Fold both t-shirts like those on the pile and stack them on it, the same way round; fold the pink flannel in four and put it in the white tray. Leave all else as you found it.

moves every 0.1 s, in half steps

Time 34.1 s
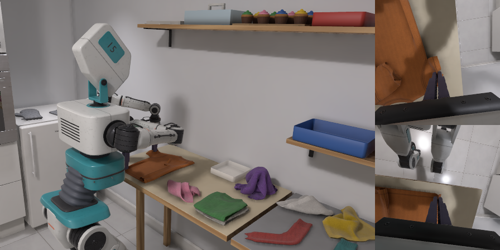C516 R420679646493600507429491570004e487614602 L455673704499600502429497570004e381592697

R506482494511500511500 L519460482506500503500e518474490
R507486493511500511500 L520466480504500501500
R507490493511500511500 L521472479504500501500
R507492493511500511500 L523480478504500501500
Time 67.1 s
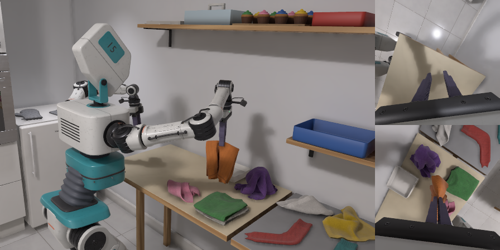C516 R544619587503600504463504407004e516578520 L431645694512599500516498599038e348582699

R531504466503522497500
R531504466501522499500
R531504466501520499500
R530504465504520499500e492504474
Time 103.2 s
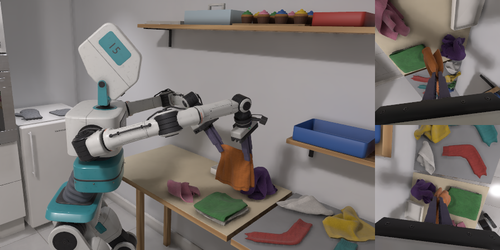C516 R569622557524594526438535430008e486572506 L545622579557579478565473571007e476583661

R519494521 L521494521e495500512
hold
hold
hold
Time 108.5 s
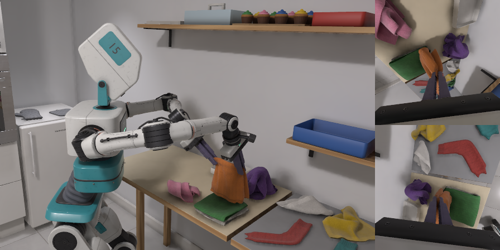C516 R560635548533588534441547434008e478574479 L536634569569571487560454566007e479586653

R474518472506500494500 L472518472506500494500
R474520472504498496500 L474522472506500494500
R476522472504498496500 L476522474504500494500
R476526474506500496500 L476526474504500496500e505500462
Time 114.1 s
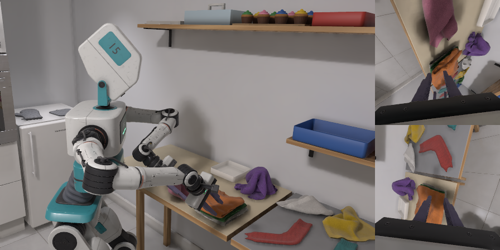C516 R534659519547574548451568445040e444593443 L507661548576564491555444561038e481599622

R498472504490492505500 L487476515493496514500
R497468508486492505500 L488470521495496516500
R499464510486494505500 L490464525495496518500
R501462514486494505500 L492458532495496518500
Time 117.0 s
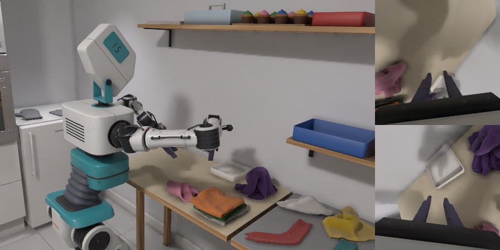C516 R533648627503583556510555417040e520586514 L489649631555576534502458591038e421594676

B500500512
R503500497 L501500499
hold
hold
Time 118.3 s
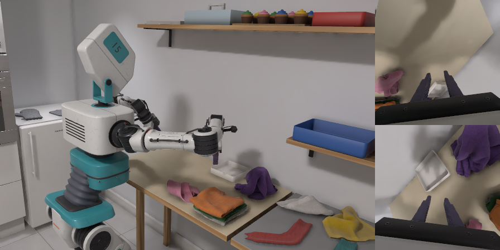C516 R540648614508587548501549413043e518589508 L474643646550584523502472596042e399594693

R525504459492510500500 L456484543484498507500
R526504461492510500500 L457484542484498507500e423494530
R527506462492512500503 L456486540487500507503e426498524
R529508464492512500500 L456488540487500507500e429506519
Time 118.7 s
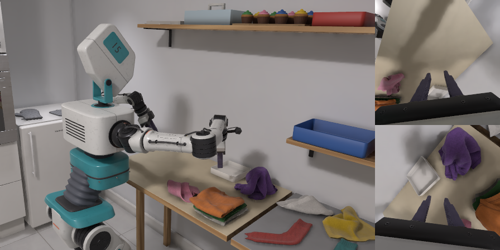C516 R546649605512590542494543410043e517590504 L464639656545588514502483599042e382595700

R529506466492510500500 L457490542487498507500e429506516
R529506469492510500500 L457490542491498508500
R532508469492510500500 L456490540494498511500
R532512469491510503500 L458490540496498510500
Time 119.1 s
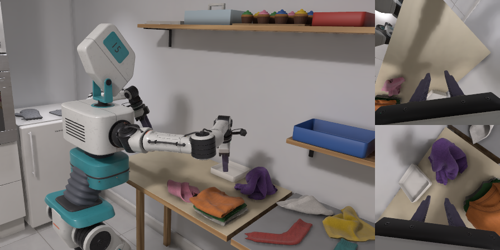C516 R552651598515592536487538408046e516590503 L454637665540591507502491600045e368595702

R530512471491510503500 L457490539497498511500
R529514472492508500500 L456490538496498513500
R530516471492508500500 L458492538496498513500
R530518471492510500500 L458494538496498510500
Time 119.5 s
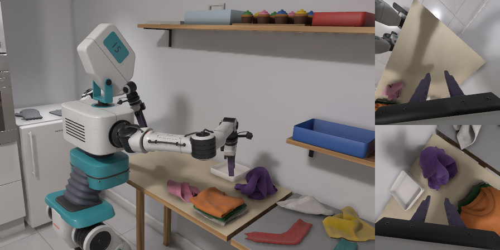C516 R559654591516594529480532407046e516591504 L444635673532595505501495600045e359595702

R529520472492510500500e501494504 L457492536496500510500
R529520472491510503500 L456494535497500511500
R530520474491510503500 L458494535497498511500
R529524472492510500500 L458496535497498511500
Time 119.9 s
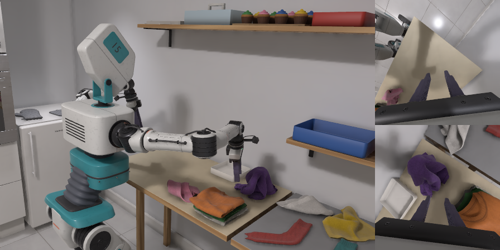C516 R566658585516596522472525407046e517590506 L435633681525597502501498600045e352595701

R524522473492508500500 L461496532496498510500
R514512483494506500500 L477498519
L493500507500500503500
hold
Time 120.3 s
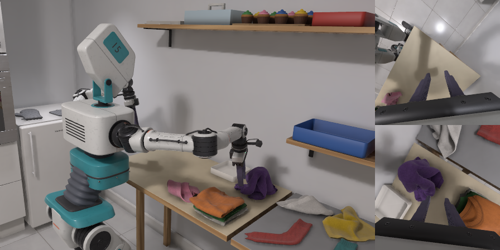C516 R569661581517597517468522408046e518590507 L429633686520598500500500600045e348595701

hold
hold
R516508496500510503497
R533516491498522507500
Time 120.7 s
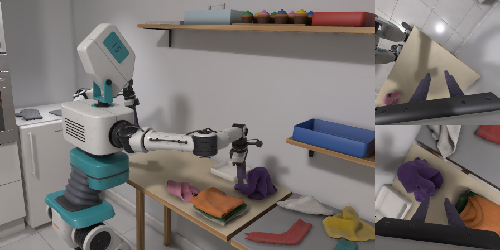C516 R570662581517597516465521409046e518590507 L429633686520598500500500600045e348595701

R537522489498526510500
R533522491497526508500 L500500500
R527522493497526508497
R524522496498526507496
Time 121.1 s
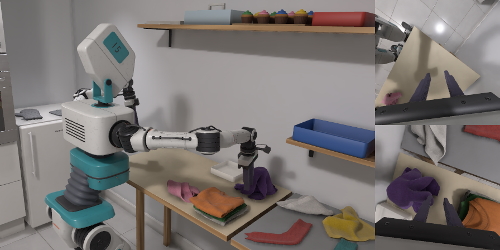C516 R577667579512599512446516417040e521590515 L430633686520598500500500600045e348595701

R520524500498526507500
R517526503498524507500
R514526506499514504500
R510526507
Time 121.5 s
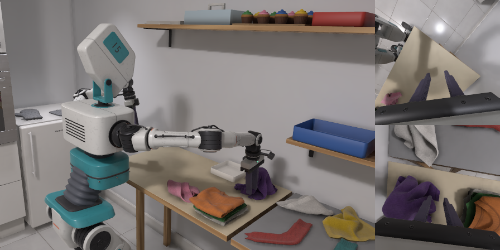C516 R581673580508599509433512427039e523591522 L430633686520598500500500600045e348595701

R507528510e505502520
R506530509
R506530509
R504532507
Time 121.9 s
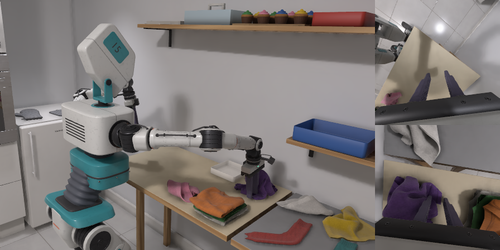C516 R583679581509599509433512427039e524592526 L429633686520598500500500600045e348595701

R503520506
hold
hold
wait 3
R503508503499500501494
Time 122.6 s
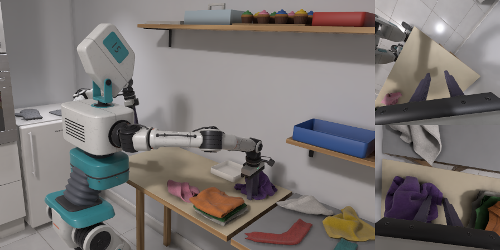C516 R583681582509599509433513427039e525593527 L429633686520598500500500600045e348595701

R504508504499500501489
R506506506
R504506504500500500484
R504508501
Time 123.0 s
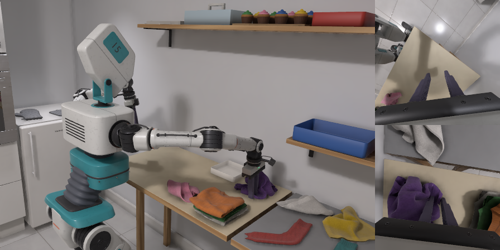C516 R584681583509599509433512427023e525593529 L429633686520598500500500600045e348595701

R503508500500500500494
R504508501
R503508500497500500495
R504508501
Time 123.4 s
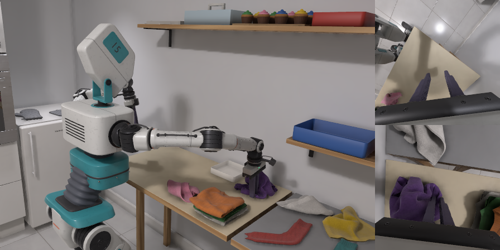C516 R585681584509599510433513427013e525593529 L429632686520598500500500600045e348595701

R504508501499500501496
R504508501499500501500
R503508500
hold
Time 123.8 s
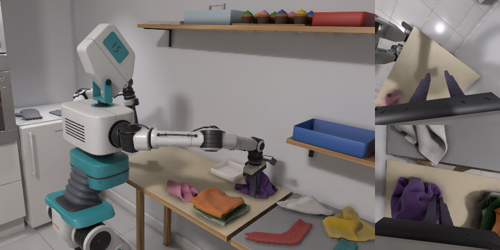C516 R586680585509599509433513427009e525594531 L429632686520598500500500600045e348595701

hold
R500508500497500500495
hold
R500510497
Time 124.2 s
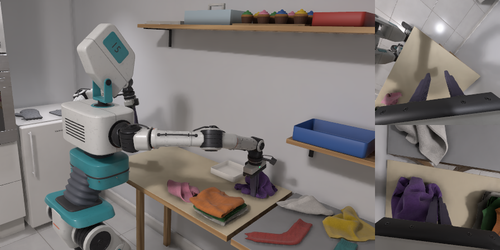C516 R586680585509599509433513427004e526594532 L429632686520598500500500600045e348595701

hold
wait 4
R500484500501498499500
R500456506504494496500
R498440507504494493500
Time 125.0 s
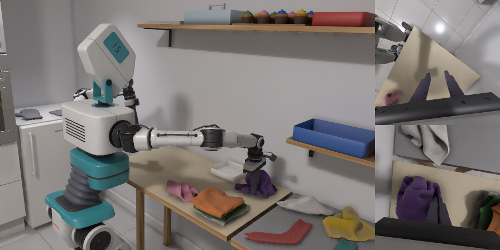C516 R586674586511599511435516426004e525592529 L430633686520598500500500600045e348595701

R498436507504494493500
R498438507506494494500
R497438506506494494500
R496438504504496493500
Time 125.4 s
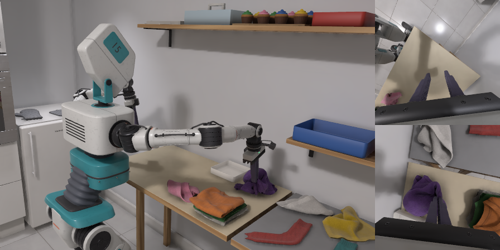C516 R586662587515598515439521424004e523588523 L430632686520598500500500600045e348595701

R496440504503496494500
R497440506504494496500
R497440506506494494500e490480481
R496440504510494490500
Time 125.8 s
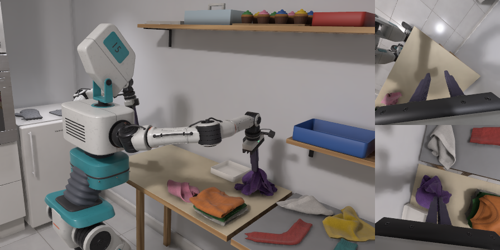C516 R585649588519596519443527422004e522584519 L430632686520598500500500600045e348595701

R493440504511494489500
R493440501514494489500
R493438501514494489500
R490438501514494489500
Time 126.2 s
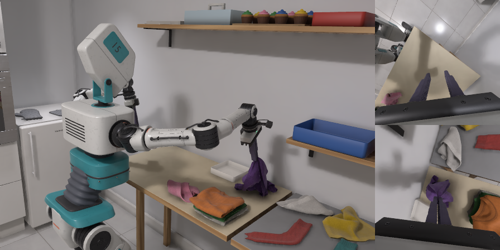C516 R583633589527591531450541424004e519584511 L430633686520598500500500600045e348595701

R489440500513494487500
R489438500513494487500
R489438500514494489500
R489440500514494489500
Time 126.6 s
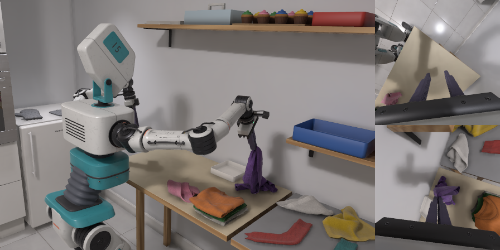C516 R581621589533585540457552426004e515585504 L430633686520598500500500600045e348595701

R489440500514494489500
R487440498513494487500
R486440500513494487500
R486440500514494489500
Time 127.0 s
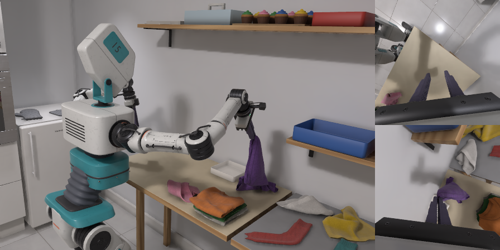C516 R577606589539576552467564431004e513588498 L430633686520598500500500600045e348595701

R487440501514494489500
R487440501514494489500
R486440500511494489500
R486442500511492489500
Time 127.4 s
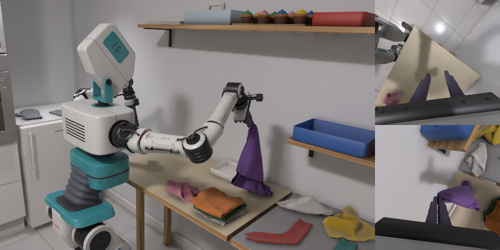C516 R574593589543567561476573436004e511589496 L430633686520598500500500600045e348595701

R486442503511492489500
R484442501511494489500
R484442501511494489500
R484442501511494489500
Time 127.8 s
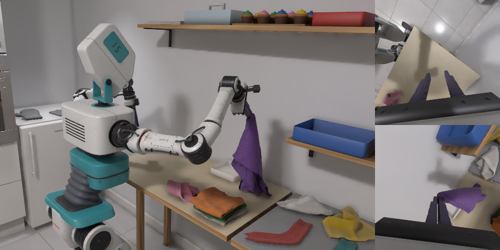C516 R571580589545558568485580442004e510589494 L430633686520598500500500600045e348595701

R483442503513494487500
R482442501513494487500
R482442501513494490500
R482442501513494490500
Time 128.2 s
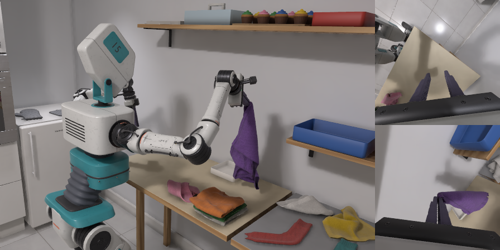C516 R567567589546547575495586449004e509590493 L430633686520598500500500600045e348595701

R482444501511494489500
R482442501511494489500
R480446503511494489500e494490497
R487468501507496493500
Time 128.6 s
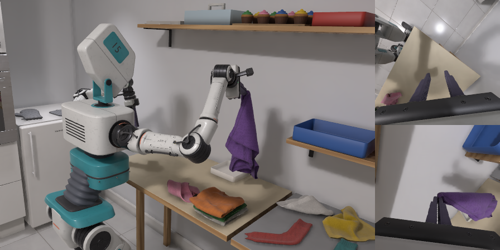C516 R563555589546537581504590457004e509588493 L429633686520598500500500600045e348595701

hold
hold
hold
hold
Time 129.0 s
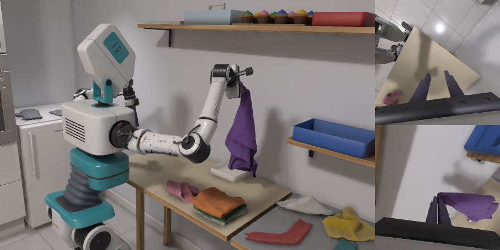C516 R563555589546537581504590457004e509588492 L430632686520598500500500600045e348595701

hold
hold
hold
hold
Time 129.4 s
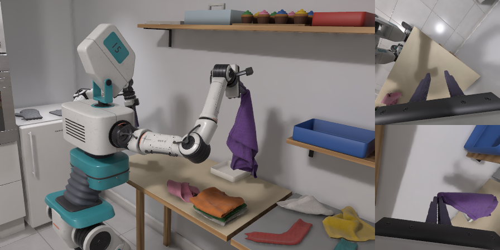C516 R563555589546537581504590457004e509588492 L430633686520598500500500600045e348595701

hold
hold
hold
hold
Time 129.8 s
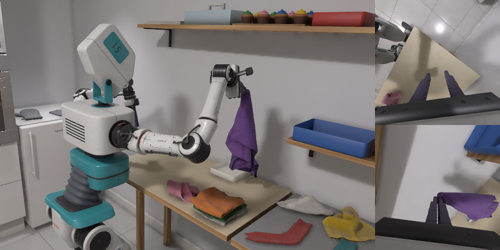C516 R563555589546537581504590457004e509588492 L430633686520598500500500600045e348595701

hold
hold
hold
hold
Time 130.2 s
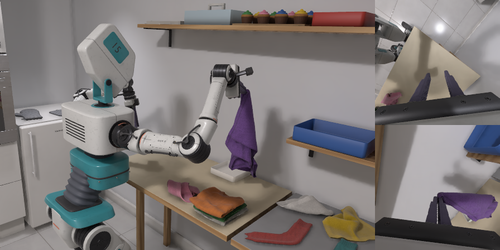C516 R563555589546537581504590457004e509588492 L430633686520598500500500600045e348595701

hold
hold
hold
hold
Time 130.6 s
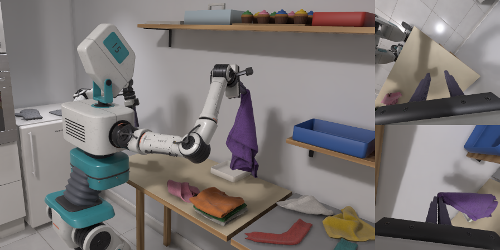C516 R563555589546537581504590457004e509588492 L430633686520598500500500600045e348595701

hold
hold
hold
hold
hold
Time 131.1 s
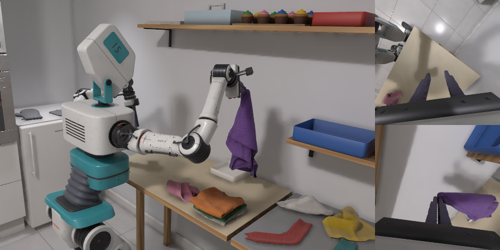C516 R563555589546537581504590457004e509588492 L430633686520598500500500600045e348595701

hold
hold
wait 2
R480496520500494497500
R461494540500490494500
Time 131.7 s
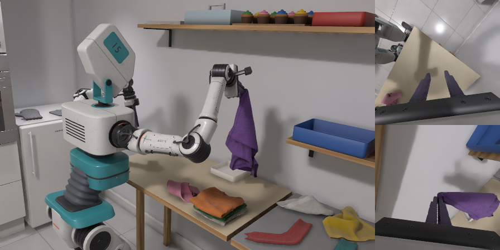C516 R560555592544536582507590457004e509588493 L430632685520598500500500600045e348595701

R454492547499490496500
R454494545499490496500
R454494545501488496500
R454496545501488496500
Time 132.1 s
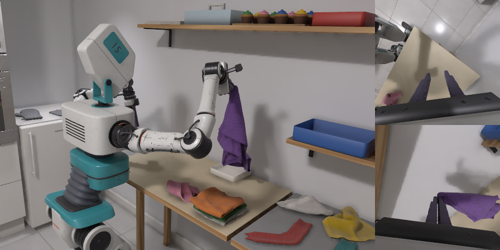C516 R550554602539535585513590458004e510585495 L430633686520598500500500600045e348595701

R454496545499490496500
R454496545499490496500
R454496545500488494500
R456498543501488496500
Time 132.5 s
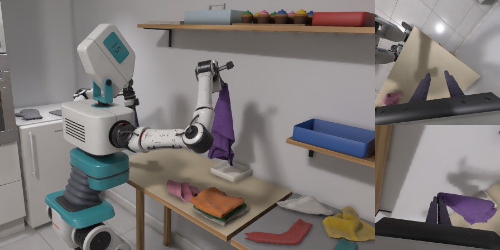C516 R540553612533534588519589458004e511581498 L430633686520598500500500600045e348595701

R454500545500490497500e501476513
R454498545499490496500
R454498545500490497500
R454502545501490499500
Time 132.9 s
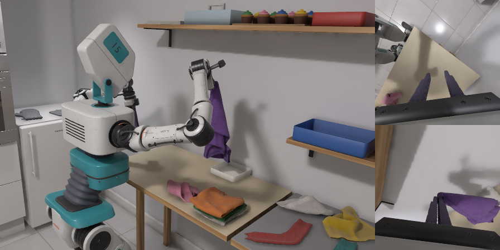C516 R530553622527534590524588459004e512576502 L430633686520598500500500600045e348595701

R454500545503490497500
R454500545503490497500
R454500545503490500500
R454502545503490500500
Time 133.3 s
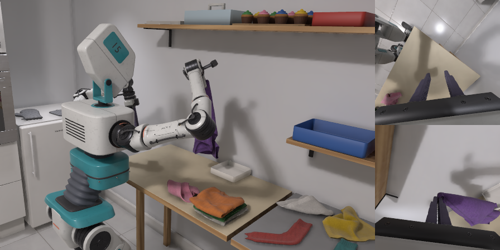C516 R521553631522532592527588462004e513572506 L430633686520598500500500600045e348595701

R454502545501492499500e501474524
R454502545501492499500e500472525
R454502545501490499500e501476527
R454504545503490500500
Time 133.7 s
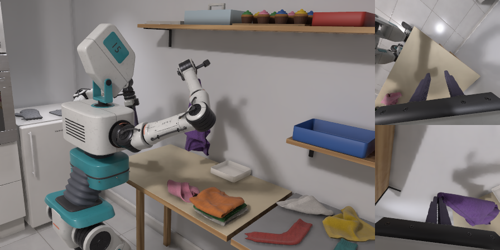C516 R509554642515531594531589465004e513567512 L429633686520598500500500600045e348595701

R454506545503492500500
R454506545501492499500
R454504545501490499500
R458504540503490500500
